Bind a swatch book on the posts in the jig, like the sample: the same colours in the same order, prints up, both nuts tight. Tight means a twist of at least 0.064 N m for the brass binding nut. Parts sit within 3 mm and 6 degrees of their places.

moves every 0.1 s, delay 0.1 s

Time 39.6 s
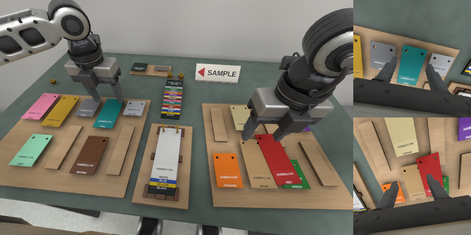C552 R548580293499600500600501499063e614515264 L447585330500600500599500490063e389537288 E506552

R522510503500496499500
R514506502500497500500
R507503501
hold
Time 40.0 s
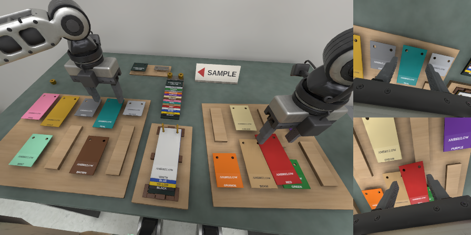C552 R559585294500600499600500506063e619519257 L447585330500600500599500490063e389537288 E506552

hold
hold
R499508500
R499515500501501500500
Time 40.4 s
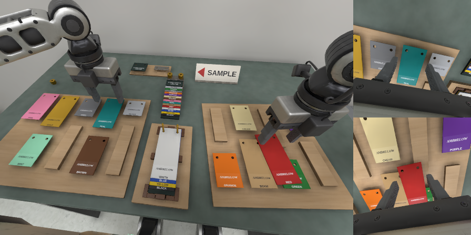C552 R559585295500600500600500506063e620520256 L447585330500600500599500490063e389537288 E506552

R499515500e497501504
R500510500500501500500e498500503
R500505500
R500503500
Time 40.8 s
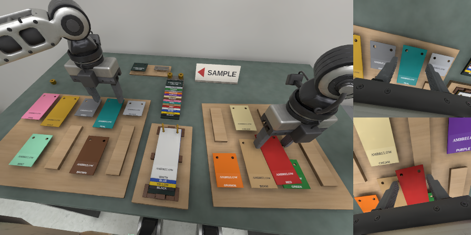C552 R559591294500600500600500505063e619521258 L447585330500600500599500490063e389537288 E506552

hold
hold
R500500500500500500491
hold
hold
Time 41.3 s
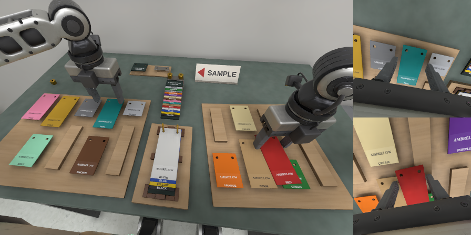C552 R559591294500600500600500505057e619521258 L447586330500600500599500490063e389537288 E506552

hold
R500499500500500499495
R500493500
R499484500500500500500
R492471500
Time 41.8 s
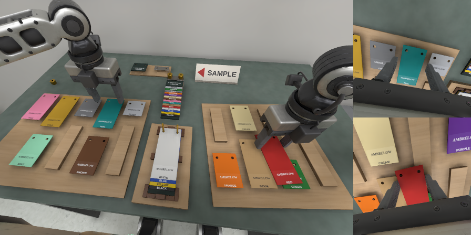C552 R559590294501600500600499505057e619521258 L447586330500600500599500490063e389537288 E506552

R482464500500501500500
R467473499500502500500
R454488498500504500500e470482537
R447497498499504500500e462483542
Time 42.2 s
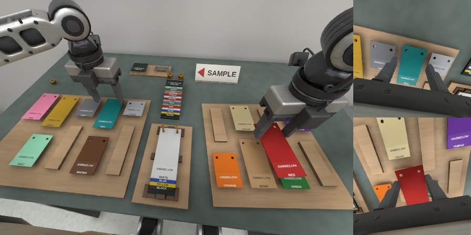C552 R551578294501600501600499504057e615515263 L447586330500600500599500490063e389537288 E506552

R446499498499504501500e458487540
R446500498500504501500
R446500499501504501500
R446501499500504501500
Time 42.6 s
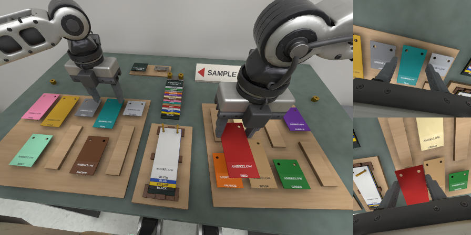C552 R527577294501600500600499497057e597509281 L447585330500600500599500490063e389537288 E506552

R447501498500504501500e449495523
R449503498500503500500
R453505499500503500500
R464505499500503501500
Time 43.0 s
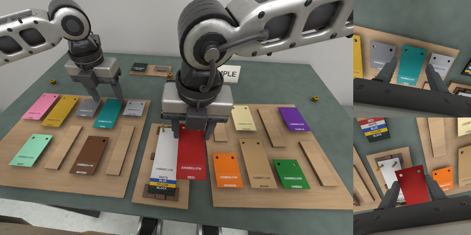C552 R504577293501600500600499491057e574507292 L447585330500600500599500490063e389537288 E506552

R477503499
R490502500
hold
R500500500
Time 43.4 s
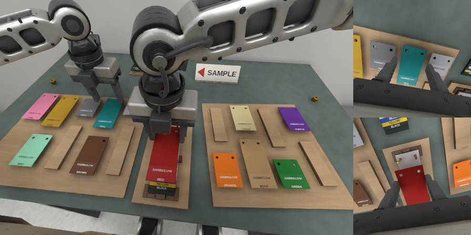C552 R493579293500600500599500489057e563508295 L447585330500600500599500490063e389537288 E506552

hold
R501500501
R502500508
R502500515501501500500
R502500514
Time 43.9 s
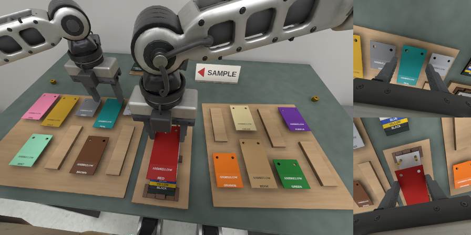C552 R493579294500600500599500489057e563508295 L447585330500600500599500490063e389537288 E506552

R501501510
R501503505
R500505502
R500510500
